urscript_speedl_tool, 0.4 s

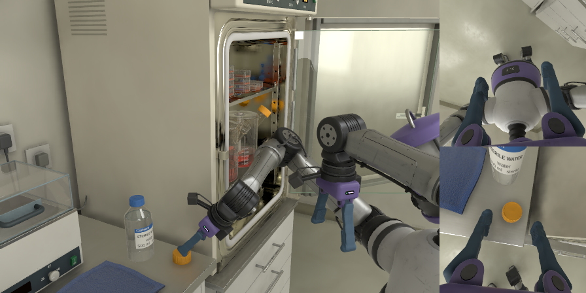R -72 539 885, -57 75 33, 50 0 87, 74. L 229 399 694, 0 100 0, -27 0 96, 100. Camera 607, 0 30 95, 100 1 0

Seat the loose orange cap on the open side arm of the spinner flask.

speedl(in_tool([0.004, -0.003, 0.118, -0.01, 0.00, 0.00]), a=5) # right
rq_move(87) # right
speedl(in_tool([0.000, 0.000, 0.000, 0.00, 0.00, 0.00]), a=5) # left
rq_move(0) # left
